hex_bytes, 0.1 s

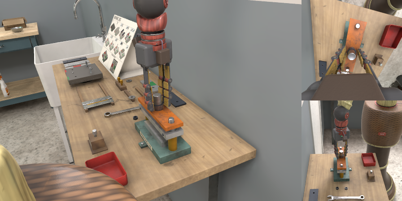R -8 341 658, -1 100 1, -79 0 -61, 40. Camera 483, -4 46 89, 100 8 0

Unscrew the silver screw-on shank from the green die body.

8008018067F77FAAB6FF5
